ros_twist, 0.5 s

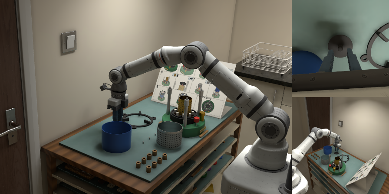R 732 89 69, 0 0 -100, 11 -99 0, 30. Base. Camera -226 1359 815, 50 -79 -36, -83 -55 5

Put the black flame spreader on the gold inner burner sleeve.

twist: {linear: {x: -0.001, y: 0.001, z: -0.053}, angular: {x: 0.00, y: 0.00, z: 0.02}}
gripper: {position: 0.030}
cmd_vel: {linear: {x: 0.000, y: 0.000}, angular: {z: 0.000}}
